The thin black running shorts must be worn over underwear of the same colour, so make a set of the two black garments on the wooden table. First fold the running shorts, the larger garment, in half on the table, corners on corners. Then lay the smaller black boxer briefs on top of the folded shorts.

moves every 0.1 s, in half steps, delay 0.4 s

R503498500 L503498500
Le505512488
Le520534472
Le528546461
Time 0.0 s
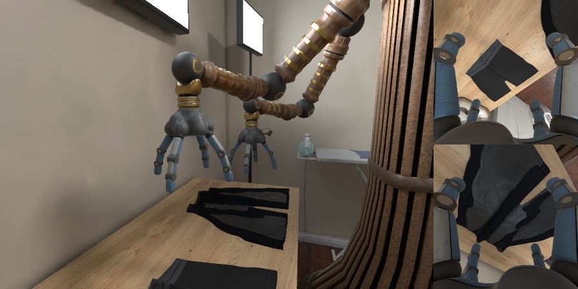C509 R540569520500600500467500406195t500390679i609500679m500609679r391500679e624504581 L482546406500600500533500594196t500610679i610500679m500390679r390500679e555481480

Le528544455
Le526540454
R501500501 Le525538452
L501500501e522536452
Le521532454
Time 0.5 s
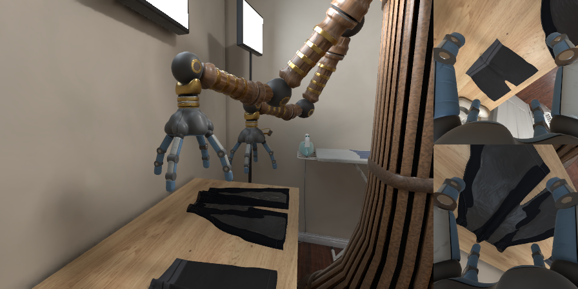C509 R540569520500600500467500406195t500390679i609500679m500609679r391500679e624504581 L482546406501600500533500594196t500610679i610500679m500390679r390500679e561490473

Le519528452
Le518526454
L503498500e516522455
Le515520457
Le514516458
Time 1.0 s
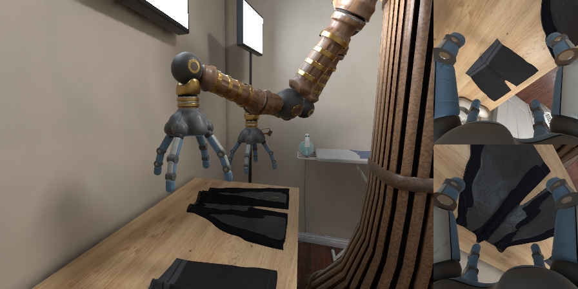C509 R540569520500600500467500406195t500390679i609500679m500609679r391500679e624504581 L482546406501600499533500594196t500610679i610500679m500390679r390500679e568500460

Le512514460
Le511512461
Le510512463
Le507510466
Le507506471
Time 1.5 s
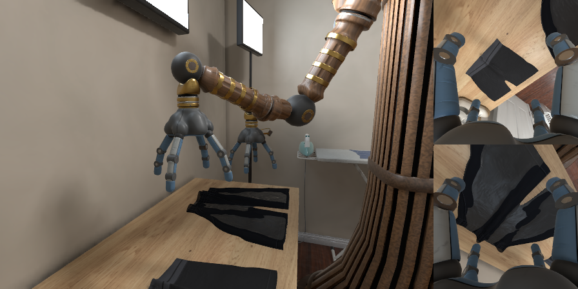C509 R540569520500600500467500406195t500390679i609500679m500609679r391500679e624504581 L482546406500600500533500594196t500610679i610500679m500390679r390500679e572505448

hold
hold
hold
Le497500494
Le501502484
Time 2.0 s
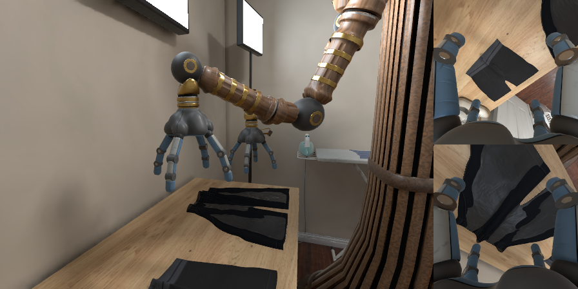C509 R540569520500600500467500406195t500390679i609500679m500609679r391500679e624504581 L482546406500600500533500594196t500610679i610500679m500390679r390500679e575508440

Le503504479
Le503504479
Le503504479
Le503502479
Le502502480
Le501502482
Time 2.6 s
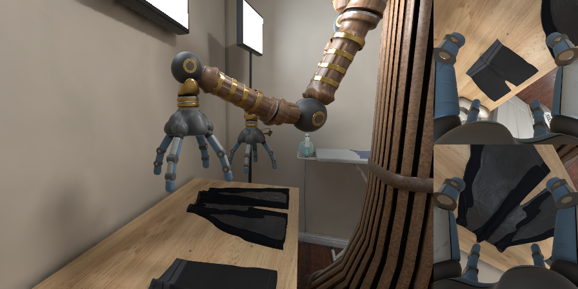C509 R540569520500600500467500406195t500390679i609500679m500609679r391500679e624504581 L482546406500600500533500594196t500610679i610500679m500390679r390500679e576509436

Le502502480
hold
Le501500482
Le502500477
Le500500479
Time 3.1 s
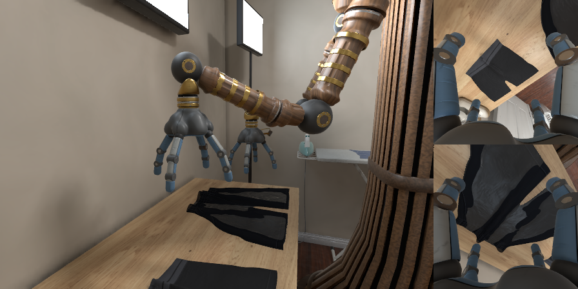C509 R540569520500600500467500406195t500390679i609500679m500609679r391500679e624504581 L482546406500600500533500594196t500610679i610500679m500390679r390500679e577509430

hold
Le499500483
hold
Le502498480
Le502498477
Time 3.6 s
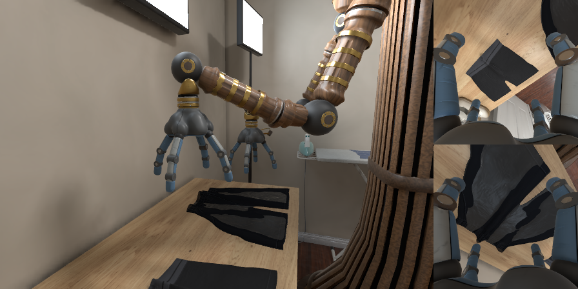C509 R540569520500600500467500406195t500390679i609500679m500609679r391500679e624504581 L482546406500600500533500594196t500610679i610500679m500390679r390500679e578510426

Le500498479
Le499500480
hold
Le499498480
hold
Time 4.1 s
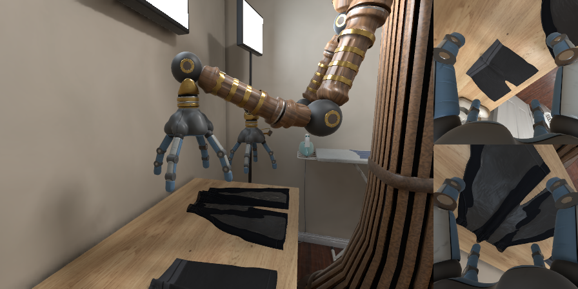C509 R540569520500600500467500406195t500390679i609500679m500609679r391500679e624504581 L482546406500600500533500594196t500610679i610500679m500390679r390500679e579510420

Le500496479
Le500496476
Le499498477
Le498498479
Le499496477
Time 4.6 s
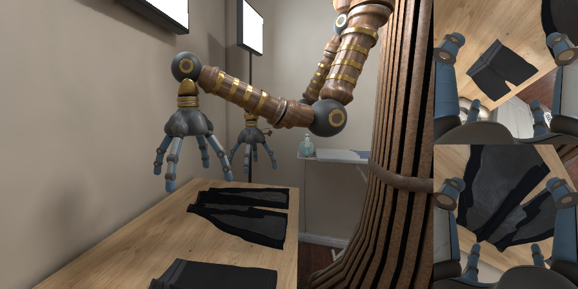C509 R540569520500600500467500406195t500390679i609500679m500609679r391500679e624504581 L482546406500600500533500594196t500610679i610500679m500390679r390500679e580510415

Le499496477
Le499496477
Le498494476
Le498494476
Le499494475
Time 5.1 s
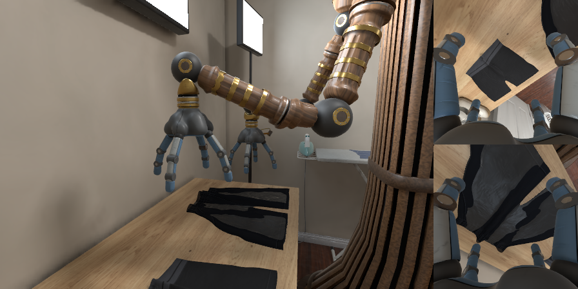C509 R540569519500600500467500406195t500390679i609500679m500609679r391500679e624504581 L482546406500600500533500594196t500610679i610500679m500390679r390500679e580509411

Le497494473
Le497492470
Le497490470
Le497490470
Le496490469
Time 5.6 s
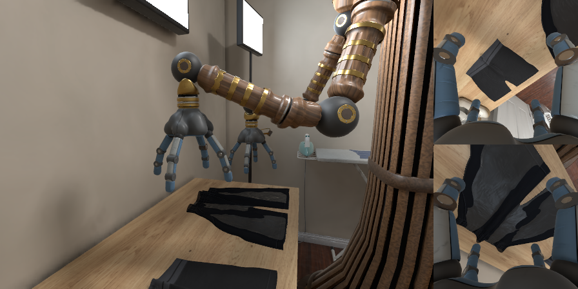C509 R540569520500600500467500406195t500390679i609500679m500609679r391500679e624504581 L482546406500600500533500594196t500610679i610500679m500390679r390500679e581508403

Le496488466
Le496486466
Le496486466
Le496486463
Le494484462
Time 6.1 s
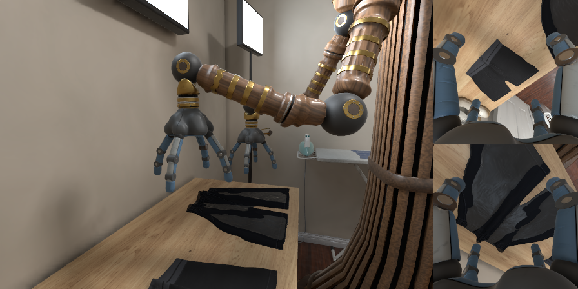C509 R540569520500600500467500406195t500390679i609500679m500609679r391500679e624504581 L482546406500600500533500594196t500610679i610500679m500390679r390500679e581506397

Le493482461
Le493480461
Le493478461
Le491476459
Lt500499500i499500500m500501500r501500500e490474458
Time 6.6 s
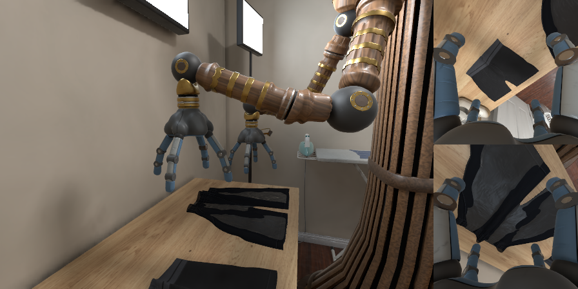C509 R540569519500600500467500406195t500390679i609500679m500609679r391500679e624504581 L482546406500600500533500594196t500610679i610500679m500390679r390500679e581502386

R499494504500496500500t500506500i494500500m500494500r506500500 L511496515501504501500t500494500i494500500m500506500r506500500e495482473
R493484510500490500500t500512500i489500500m500489500r511500500 L523494534501510501500t500489500i488500500m500512500r512500500e503498494
R484476518500482500500t500511500i489500500m500489500r511500500 L537492561500518500500t500489500i489500500m500512500r511500500e506510511
R477468522499476501500t500508500i489500500m500489500r511500500 L546490580500524500500t500492500i489500500m500511500r511500500e507514520
R474464525499472501500t500505500i489500500m500489500r511500500 L552488591500528500500t500494500i489500500m500511500r511500500e505510515
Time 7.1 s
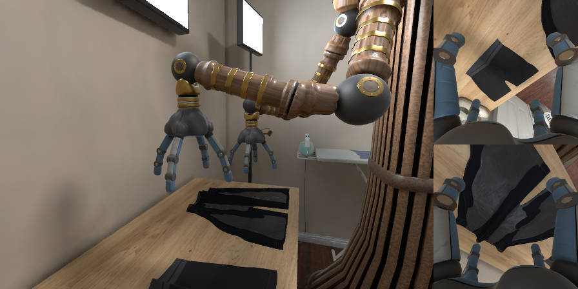C509 R540569520500600500467500406195t500390679i609500679m500609679r391500679e624504581 L482546406500600500533500594196t500609679i609500679m500391679r390500679e580497377

R474462525500470500500t500505500i489500500m500489500r511500500 L555486591501528499500t500495500i489500500m500511500r511500500e491488486
R474462525500472500500t500506500i489500500m500489500r511500500 L556486590501528499500t500494500i489500500m500511500r511500500e473464459
R474462522500472500500t500507500i489500500m500489500r511500500 L556488587501528499500t500493500i489500500m500511500r511500500e455450448
R474464522500472500500t500508500i489500500m500489500r511500500 L556488587501528499500t500492500i489500500m500511500r511500500e440442453
R473464527500472500500t500508500i489500500m500489500r511500500 L556484587501528499500t500491500i489500500m500512500r511500500e426436462
